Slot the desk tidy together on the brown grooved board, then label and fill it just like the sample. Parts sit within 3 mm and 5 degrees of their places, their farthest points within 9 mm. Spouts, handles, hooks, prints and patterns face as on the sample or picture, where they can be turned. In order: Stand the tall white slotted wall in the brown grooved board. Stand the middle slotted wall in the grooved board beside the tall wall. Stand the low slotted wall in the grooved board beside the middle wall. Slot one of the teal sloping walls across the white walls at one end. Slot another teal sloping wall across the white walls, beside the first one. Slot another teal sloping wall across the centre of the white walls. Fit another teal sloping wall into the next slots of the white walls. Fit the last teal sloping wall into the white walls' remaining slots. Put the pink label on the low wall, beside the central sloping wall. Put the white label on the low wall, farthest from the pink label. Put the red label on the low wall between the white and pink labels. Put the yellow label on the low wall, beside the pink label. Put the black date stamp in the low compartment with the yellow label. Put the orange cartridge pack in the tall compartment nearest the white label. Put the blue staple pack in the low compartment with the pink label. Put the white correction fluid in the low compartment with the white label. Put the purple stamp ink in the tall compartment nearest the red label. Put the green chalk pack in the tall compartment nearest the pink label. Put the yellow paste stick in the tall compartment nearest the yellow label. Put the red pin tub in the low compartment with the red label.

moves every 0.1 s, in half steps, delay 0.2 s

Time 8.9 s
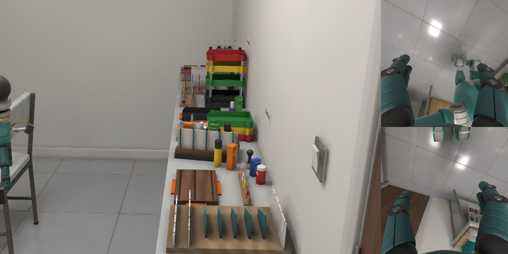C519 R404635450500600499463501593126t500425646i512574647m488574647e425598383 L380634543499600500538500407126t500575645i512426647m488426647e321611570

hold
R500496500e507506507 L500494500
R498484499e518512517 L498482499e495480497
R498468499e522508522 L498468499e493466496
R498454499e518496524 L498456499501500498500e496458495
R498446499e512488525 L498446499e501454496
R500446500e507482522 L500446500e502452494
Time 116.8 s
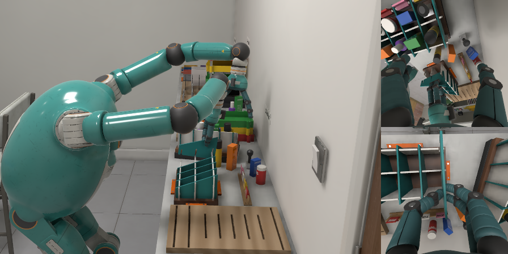C519 R521656663488599509500491600000t500492644i512507646m488507646e499609590 L548636697491598485586500449126t500575645i512426647m488426646e490589743

R498522499
R502522501
R500524500
R500524500
R500524500
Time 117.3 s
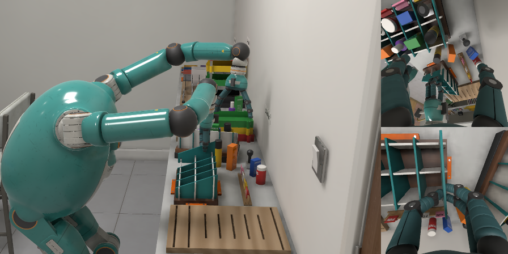C519 R520661663499600509499491600000t500492644i512507646m488507646e499610586 L548636697491598485586500449126t500575645i512426647m488426646e490589743

R500524500
R500524500
R500522500
R500522500e500502500
R500518500e500502500
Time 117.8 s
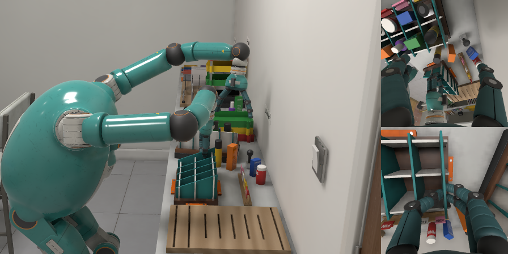C519 R519668663499600509499491600000t500492644i512507646m488507646e500615586 L548636697491598485586500449126t500575645i512426647m488426646e490589743

R500514500
R500518500
R500522500
hold
hold
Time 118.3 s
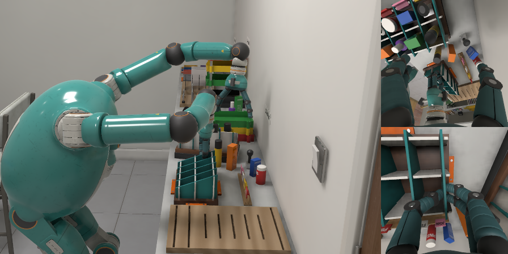C519 R520670663500600509499491600000t500492644i512507646m488507646e500615586 L548636697491598485586500449126t500575645i512426647m488426646e490588743

R500520500
hold
Rt500516492i500487494m500487494
R500516500t500506497i500495498m500495498
R500510500t500499500i500501500m500501500
R500504500t500498500i500502500m500502500
R500496500t500497500i500503500m500503500
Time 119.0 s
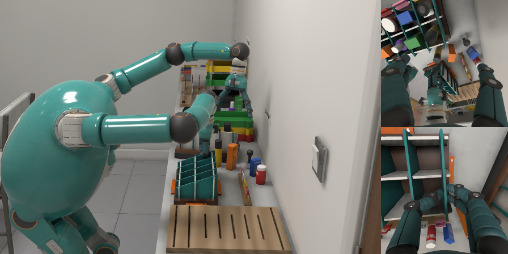C519 R520671663500600509499491600000t500492644i512508646m488507646e500615586 L548636697491598485586500449126t500575645i512426647m488426646e490589743

Rt500496500i500504500m500504500
R500494500t500493501i500506500m500506500
R500486500t500495501
R503474499
R507462500500492500500
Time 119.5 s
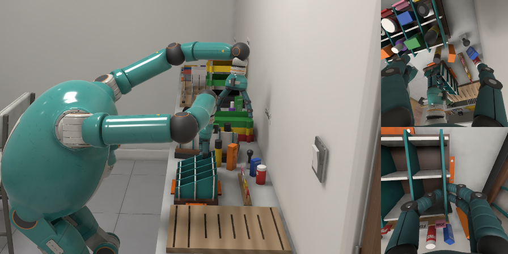C519 R519671663499600509499491600008t500487644i512512646m488512646e500615586 L548636697491598485586500449126t500575645i512426647m488426646e490588743

R512456501500482500500
R517462500497472501500t500503499i500497499m500498499
R521472497497466501500t500499500i500501500m500501500
R526480498498464499500t500503499i500497499m500498499
R528484497498464499500t500506498i500495499m500495499
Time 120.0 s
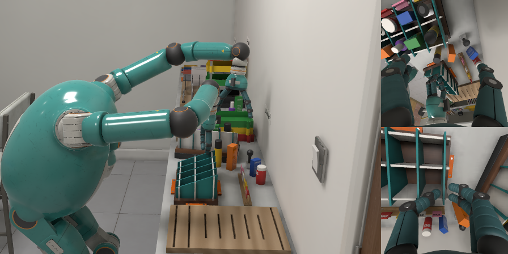C519 R522661663498600508487492599014t500484645i512515646m488515646e499611588 L548636697491598485586500449126t500575645i512426647m488426646e490588743

R531488497498464499500t500510496i500492497m500492497
R531492497498464499500t500509497m500493498
R531496497497464498500t500495503i500503502m500503502e499492519
R533498498497464498500i500506503m500506503
R533500498498464499500
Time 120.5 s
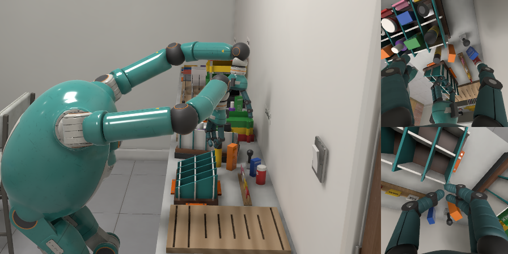C519 R530657662496600505451494587000t500494641i512508644m488508644e500609593 L548636697491598485586500449126t500575645i512426647m488426646e490589743

R534500496499464497500t500496501
R534502496499464497500
R531504497498464499500
R531506497499464497500
R531510497499462497500
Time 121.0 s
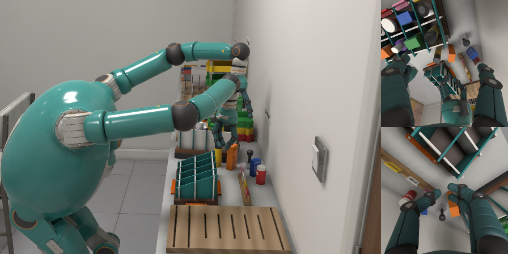C519 R539657661496600503427495568012t500485646i512514647m488514647e500610598 L548636697491598485586500449126t500575645i512426647m488426646e490588743

R528512497499464497500
R527516496498464496500
R527518496498464496500
R526522498499464497500
R524524497499464497500
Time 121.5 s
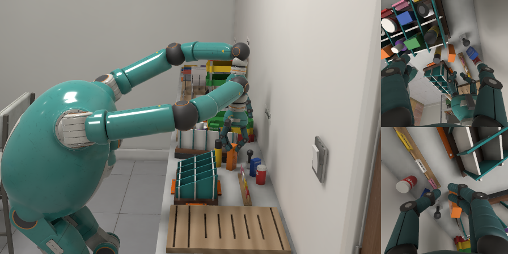C519 R547659660497600500408497539013t500484646i512514647m488514647e500611604 L548636697491598485586500449126t500575645i512426647m488426646e490588743

R523526498499464497500
R521528497499468497500
R517532497501474498500
R510532499500486500500
R504528501500494500500
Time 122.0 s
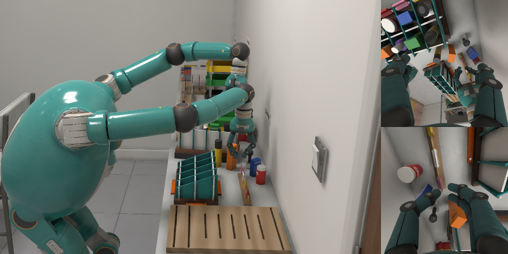C519 R554667659499600499400499505013t500484646i512514647m488514647e500616609 L548636697491598485586500449126t500575645i512426647m488426646e490589743

R500516500
hold
hold
R500510500e499498497
R502520501
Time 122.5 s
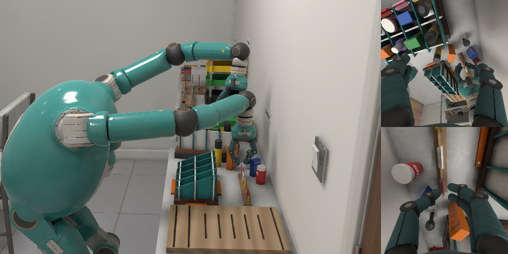C519 R555671659499600499400499500013t500484646i512514647m488514647e500618609 L548636697491598485586500449126t500575645i512426647m488426646e490589743

R502524501
R502522501501502498500
R500514500
R500504500500500500500
R500500500
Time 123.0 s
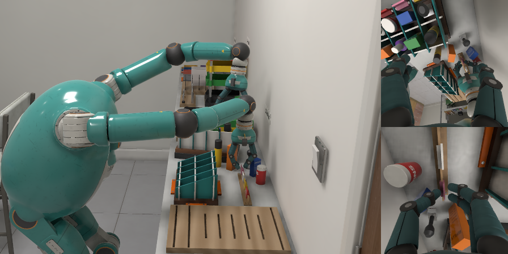C519 R555676659500600500400500501013t500484646i512514647m488514647e500620609 L548636697491598485586500449126t500575645i512426647m488426646e490588743

Rt500504500i500495500m500496500
Rt500505500m500495500
Rt500505500i500494500m500495500
Rt500505500i500494500m500495500
Rt500505500i500494500m500495500
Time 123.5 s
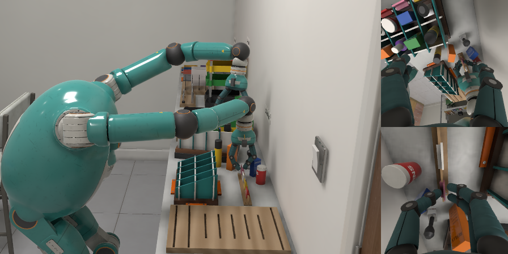C519 R555677659500600500400500501008t500487646i512512647m488512647e500620609 L548636697491598485586500449126t500575645i512426647m488426646e490588743

Rt500505500m500495500
Rt500508496i500493497m500494497
Rt500516490i500487492m500488493
R500500500t500523485i500481489m500482490
R500488500i500482490m500483491
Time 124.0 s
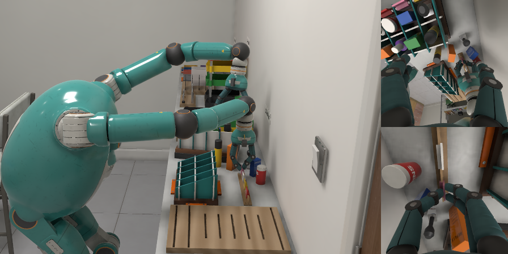C519 R555677659500600500400500501000t500491646i512507647m488507647e500620609 L548636697491598485586500449126t500575645i512426647m488426646e490588743

R498474499i500482491
R488458497t500522488
R471444493
R453434488
R435432483e499458434
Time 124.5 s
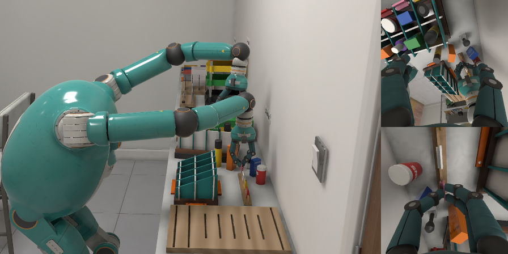C519 R553670659500600500400500501000t500492645i512506646m488507646e500616605 L548636697491598485586500449126t500575645i512426647m488426646e490588743

R422440479
R413450475
R405468473
R402484473
R401496472e486492438
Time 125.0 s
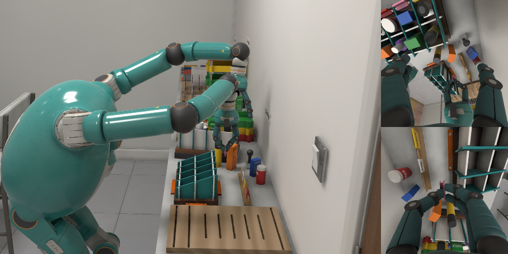C519 R536655654501600499400501501000t500492645i512506646m488507646e499609590 L548636697491598485586500449126t500575645i512426647m488426646e490588743

R399504471
R402516473
R409530478
R429544481
R450550485
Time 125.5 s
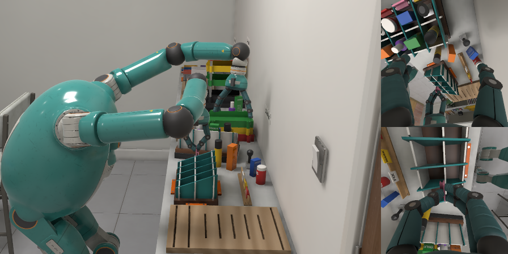C519 R509655646501600499400501501000t500492645i512506646m488507646e496607574 L548636697491598485586500449126t500575645i512426647m488426646e490588743

R471544493
R489532498e500512493
R498516499e499502497
R500504500
hold
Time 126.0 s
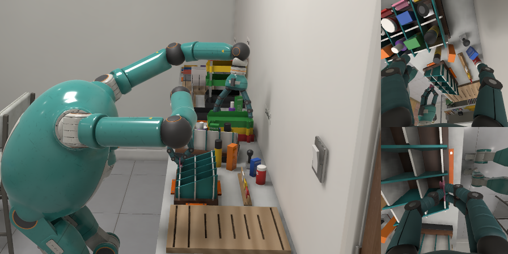C519 R496666643500600499400500501000t500492645i512506646m488507646e495613569 L548636697491598485586500449126t500575645i512426647m488426646e490589743

hold
hold
R498504499
R497508498500502500500
R498512499
R500512500
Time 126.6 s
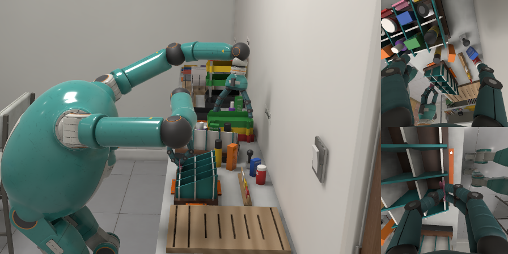C519 R496666643500600499400500501000t500492645i512506646m488507646e495613569 L548636697491598485586500449126t500575645i512426647m488426646e490589743

R500512500
R500510500
R500510500
R500510500
R500512500
